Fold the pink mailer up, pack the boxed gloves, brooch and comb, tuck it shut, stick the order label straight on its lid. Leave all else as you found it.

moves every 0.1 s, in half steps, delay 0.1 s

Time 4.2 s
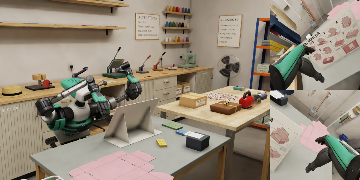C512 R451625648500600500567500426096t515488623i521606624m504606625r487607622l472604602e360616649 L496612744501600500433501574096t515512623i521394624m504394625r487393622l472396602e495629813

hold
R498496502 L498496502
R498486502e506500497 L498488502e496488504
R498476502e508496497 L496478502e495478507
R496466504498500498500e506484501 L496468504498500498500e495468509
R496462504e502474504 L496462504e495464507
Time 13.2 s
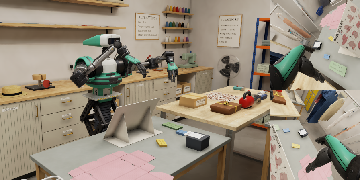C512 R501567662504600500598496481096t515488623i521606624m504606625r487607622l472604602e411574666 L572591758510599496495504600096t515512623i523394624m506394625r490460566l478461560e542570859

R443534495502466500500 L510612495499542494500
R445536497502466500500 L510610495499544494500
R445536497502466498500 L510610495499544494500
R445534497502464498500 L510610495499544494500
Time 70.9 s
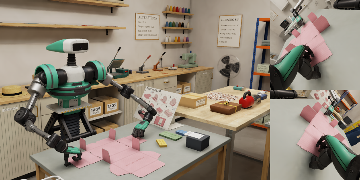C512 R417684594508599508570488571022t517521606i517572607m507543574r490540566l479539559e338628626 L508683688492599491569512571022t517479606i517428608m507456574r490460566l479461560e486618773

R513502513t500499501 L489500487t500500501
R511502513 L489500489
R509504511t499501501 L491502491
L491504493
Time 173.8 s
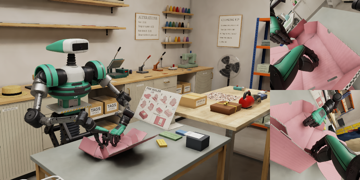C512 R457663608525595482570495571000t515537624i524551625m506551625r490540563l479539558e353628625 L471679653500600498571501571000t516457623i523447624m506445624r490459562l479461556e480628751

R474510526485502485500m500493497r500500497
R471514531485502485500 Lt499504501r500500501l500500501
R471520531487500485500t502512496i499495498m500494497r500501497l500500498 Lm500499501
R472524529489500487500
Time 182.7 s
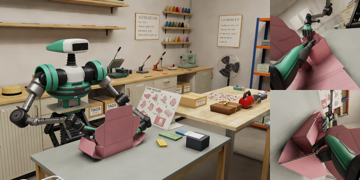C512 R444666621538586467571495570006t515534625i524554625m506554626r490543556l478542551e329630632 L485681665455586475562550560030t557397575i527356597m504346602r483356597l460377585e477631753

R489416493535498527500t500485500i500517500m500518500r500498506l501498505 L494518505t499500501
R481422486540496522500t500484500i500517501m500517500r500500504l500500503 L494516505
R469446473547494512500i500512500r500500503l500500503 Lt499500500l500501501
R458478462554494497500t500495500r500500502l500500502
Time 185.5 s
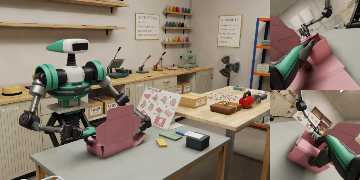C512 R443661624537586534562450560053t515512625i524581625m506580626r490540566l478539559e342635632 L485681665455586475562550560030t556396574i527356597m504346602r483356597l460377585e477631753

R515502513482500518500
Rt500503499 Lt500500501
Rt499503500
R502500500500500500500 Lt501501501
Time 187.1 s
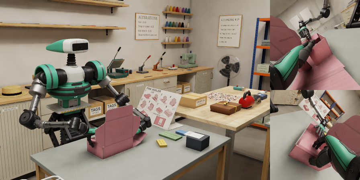C512 R445666626521596518569472566041t515517624i523573625m506572625r490540565l479539558e344632629 L485680664455586475562550560030t555396575i527356597m504346602r483356597l461377585e477631753

R498512496496500504500t500508499i500496499m500495499r500500497l500500498 Ll499501500
R498512496t501508500i500496500m500495500l500500498 Ll499500499
R500510496496500502500t501508499i500496500m500495499r500501498l500501498 Ll499500499
R500508498496500504500t501509499i499495500m500494499r500501498l500501498 L494516505t501501501l500500499
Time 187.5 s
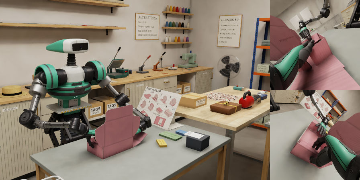C512 R444668625519597516570475567030t515523623i523568624m506568624r490540561l479540556e344632629 L485681665455586476562550560029t553395574i527356597m504346602r483356597l460377585e477631753

R500508498496500504500t501510498i499494499m500494498r500501498l500501498 Lt500501501l500501501
Rt500511498i499494499m500494499r500501498l500501498 Lt500500501l500501501
R502506500498500502500t501512498i500494499m500494499r500501498 Lt500500501l500502502
Rt501512498i500495499m500494499l500500498 Lt499500501l500501501
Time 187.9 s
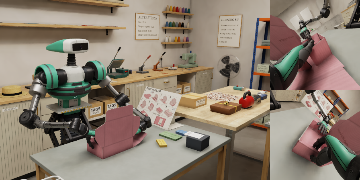C512 R443669624516598514571478567020t516528623i523563624m506563623r490541559l478541553e344632629 L485681665454586476562550560029t552395574i527356597m504346602r483356597l460377584e477631753

Rt501512497i500495499m500494499r499501498
R504502504t500512497i500495499l500500499 Lt498500501
Rt500510498i500497500
Rt500507498i500499500m499499499r500501499
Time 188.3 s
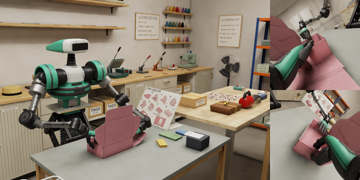C512 R443670624515598513571480568013t515531623i523558624m507558624r490542557l478541551e344632628 L484681665455586476562550560028t550394574i527356597m504346602r483356597l460378585e477631753

Rt500505499i500501500m499500500
R504502502502500498500t501509498i500500499m500499500
R502502500505500493500t501513497i499497499m500496499 L498516504
R500502498507500491500t501514496m500496498 Lt501501500l500500501
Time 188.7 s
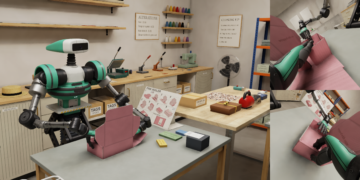C512 R443669624516598513571479568014t515530623i523559624m506559624r490543556l478541551e344632629 L484681665455586476562550560028t549394574i527356597m504346602r483356597l460378585e477631753

R500502498509500491500t501515496i499494499m500493498 L496516502
R502500500509500491500
R502500500509500491500i500494499m500493498 Ll500500501
R502500500509500491500 Lt501500501
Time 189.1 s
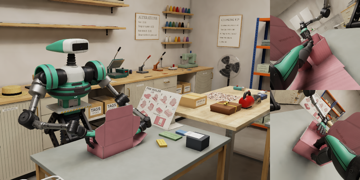C512 R442669623522596519569472566009t515533623i523557624m506557624r490543556l478541551e342633630 L485681664455586475562550560028t548394574i527356597m504346602r483356597l460377585e477631753

R502500500509500491500t501513496i499495498m499494497
R502500500509500491500 Ll500502502
Ll500503503
Lt502501501l500502502
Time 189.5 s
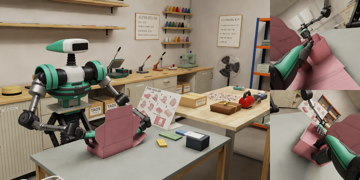C512 R442669623527593524568464564008t515534623i523557624m506557625r490543556l478541551e342634631 L484681664455586475563550560028t549394574i527356597m504346602r483356597l460376585e477631753

Ll499500500
Lt503502501
R504500502502500498500t502518494i499492497m499491495 Lt503502500
R502502500505500493500t502520493i499491496m499490494 Lt504502500
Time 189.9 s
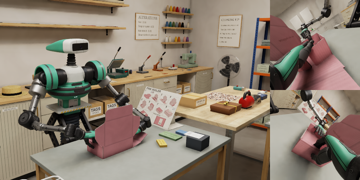C512 R442669623528593525567463564008t515534623i523557624m506557625r490543556l478541551e342634631 L485681664455586475562550560028t550394575i527356597m504346602r483356597l460377585e477631753

R502502498509500491500 Ll500501500
R502502500511500489500 Lt503501501l501500500
R502502500511500489500
R502502500513500489500 Lt500501501l500501501
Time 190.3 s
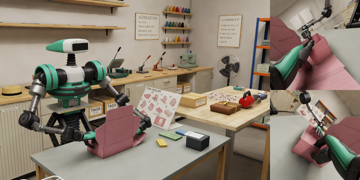C512 R441670623533589530565455562005t515536622i523556624m505556624r490543556l478541551e341635633 L485681664455586475562550560029t553395574i527356597m504346602r483356597l460376584e477631753

R502502500511500489500
Lt498500501
Lt499499501l499501502
Rt502516494i498490496m500489494 Lt499499500l499500501
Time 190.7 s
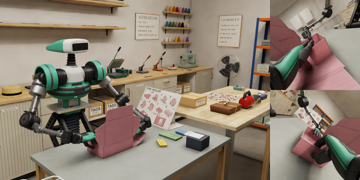C512 R441670622538586534562449559006t515536622i523557624m505557624r490543556l478541551e342636634 L485681664455586476562550560028t550395574i527356597m504346602r483356597l460377585e477631753

Lt499500500l500501502
Lt501501500l500502502
Rt502515495i499491496m500491495 Lt503502501
R504500502496500504500t501510497i499493497m500493496 Lt505502501l500503502
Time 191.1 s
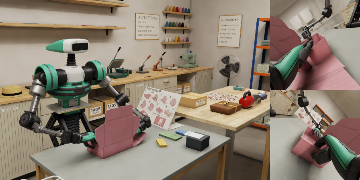C512 R441670622538586534562449559006t515536622i523557624m505557624r490543556l478541551e342636634 L485681664455586475563550560028t548394574i527356597m504346602r483356597l460378586e477631753

R504500504489500511500t501508498i499494498 Lt504502501l499500500
R504500504484498518500t500506499m500493497
R506500503482498520500t500505499i499495498m500494497
R506502503482500520500t501504499i499496498m500495497 Lt501501501
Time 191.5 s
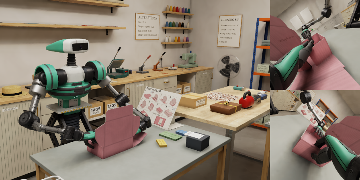C512 R441670623529592527566461564006t515535623i523556624m505556624r490543556l478541551e341635632 L485681665455586475562550560029t551395574i527356597m504346602r483356597l460377585e477631753

R504506502480502520500i500497499m500496498 Ll500501500
R504508502482500520500t500504499 Lt500500501l500501500
R504510502484500518500t500505499
R504510502485500515500i499496499 Lt501500500l500501501
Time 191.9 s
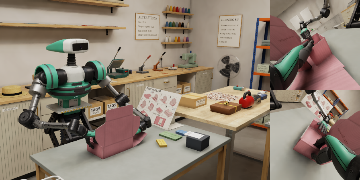C512 R442670623516598514571479568006t515535623i523556624m506556623r490543556l478541551e343632629 L485681665455586476562550560028t550395575i527356597m504346602r483356597l460377585e477631753

R502510500487500513500 Lt501501500l500501501
R502510500493500509500 Lt501500500
R500510500497500506500 L496516504t501500500
R500510498 Ll500500501
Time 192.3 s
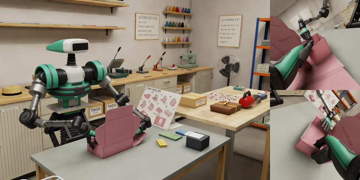C512 R442672623508600506572490569006t514535623i523555624m506556623r490543556l478541551e345631627 L485681665455586475562550560028t550394574i527356597m504346602r483356597l460378585e477631753

Rm500496499 Lt502502501l501501502
R500506498500500500500 Ll501501502
Lt503502501l500500501
Lt502501501
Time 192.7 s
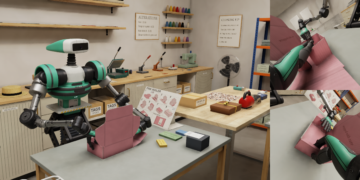C512 R442672623507600505572491569006t514535623i523555624m506555624r490543556l478541551e345631627 L485681665455586475562550560028t550395574i527356597m504346602r483356597l461377585e477631753

Lt501500501
Lt499500500l499501501
Lt501501500
Lt502502500
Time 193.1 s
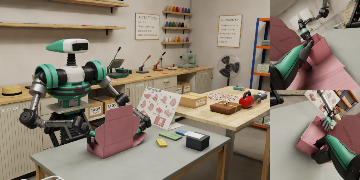C512 R442672623507600505572491569006t514535623i523555624m506555624r490543556l478541551e345631627 L485681665455586475563550560028t550394574i527356597m504346602r483356597l460377585e477631753

Lt502501500l500501501
Lt501500501l500500499
Lt502500501
L496518504t499500500
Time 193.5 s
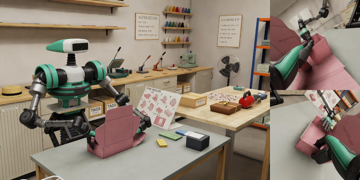C512 R442672623507600505572491569006t514535623i523555624m506555624r490543556l478541551e345631627 L484681665455586475563550560028t551395574i527356597m504346602r483356597l461378587e477631753

Lt500501500l499499498
Lt501501500
Ll499499497
Lt502501501l499499497
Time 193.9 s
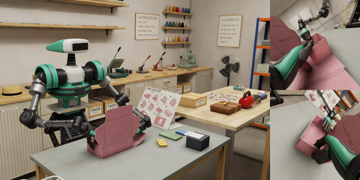C512 R442672623507600505572491569006t514535623i523555624m506555624r490543556l478541551e345631627 L485681665455586475563550560028t550395574i527356597m504346602r483356597l460378587e477631753

Ll499499496
R500508498 L496516504t500500501l499498496
R500510498 Ll499498496
R500514498 Lt501501501l499498495
R500516498 L496516500l499498496
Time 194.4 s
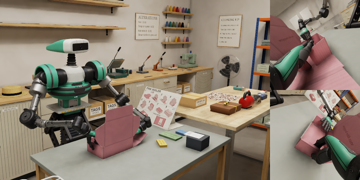C512 R442672623507600505572491569006t514535623i523555624m506555624r490543556l478541551e345631627 L485681665455586476562550560028t550394574i527356597m504346602r483356597l460376582e477631753

R500518498 Lt501501501l500501499
R500520498t502506499i500496499m500497499 Lt501500501l500501502
R498522496 Ll501502503
R498522496 L496516500t502501500l501501503
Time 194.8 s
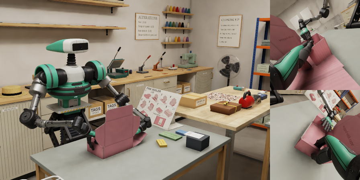C512 R442672623508600505572491569006t515534623i523554624m506555623r490544555l478541551e345631627 L485681665454586476562550560028t549394575i527356597m504346602r483356597l459375580e477631752

Rt501509498i499499500 L496518500t500501500l501502503
Lt502501500l500502503
Lt505502501
Rt501509497 Ll500502503
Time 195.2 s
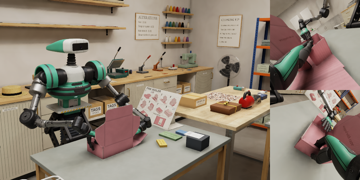C512 R442673623509600504572491569006t515534624i523555624m506555624r490544555l478541551e345631627 L485681665454586475562550560027t548394574i527356597m504346602r483356597l460377583e477631752

R498522496
R498526496 Lt504502500l500502503
R498528496 Lt505502500l499502503
Lt504502500
Ll500502503
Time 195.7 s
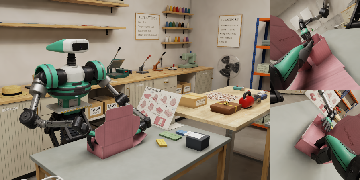C512 R442673623509600504571491569006t515534623i523555624m506554624r490544555l478541551e345631628 L485681665454586475562550560028t550395574i527356597m504346602r483356597l460378586e477631752

Lt503501500l500501502
Lt503501500
R498526496t501506498m500498499 L496516502l499500500
R498518496t500502500i500499500m500499500 L496504502t501500500
